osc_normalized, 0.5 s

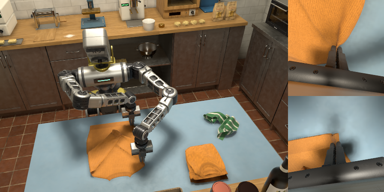R 236 136 834, 0 0 -100, 0 100 0, 3. L 523 150 835, 0 0 -100, 0 100 0, 4. Base. Camera 1356 33 1932, -78 13 -62, 18 98 -2

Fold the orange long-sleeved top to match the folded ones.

[-0.006, -0.023, 0.092, 0.177, 0.002, -0.001, 0.97, 0.004, -0.026, 0.099, 0.191, -0.008, -0.002, 0.94, 0.000, 0.000, 0.000]
